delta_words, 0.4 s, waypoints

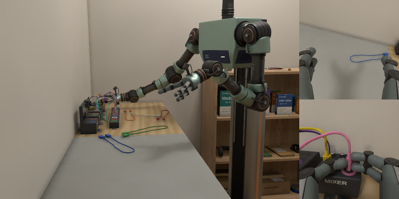R -347 353 2020, -98 8 -17, -18 -10 98, 5, tips 0 -12 129, 12 10 130, -12 10 131. L 80 193 1238, -83 41 -38, -42 0 91, 126, tips 0 75 145, 12 -74 147, -12 -74 147. Base. Camera 1228, 0 17 99, 100 1 0

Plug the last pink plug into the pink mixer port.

R right 21 up 8 away 4 tipaway 0 open 14t500493501i500507501m500507500 L down 1 near 1 B500500500
